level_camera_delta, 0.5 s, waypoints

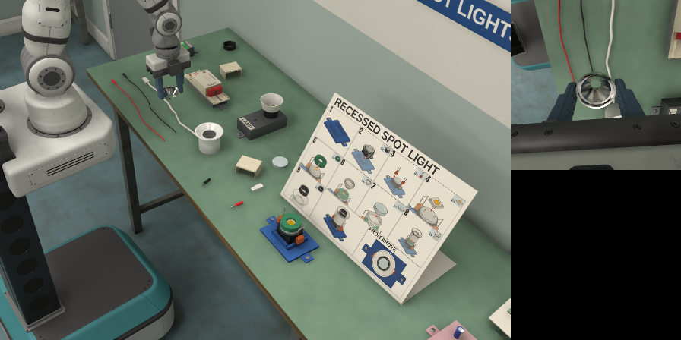R -203 962 1378, -1 100 1, 83 0 56, 49. Camera 1086, 2 67 74, 100 -4 0

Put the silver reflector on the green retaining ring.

R623501338499500500496
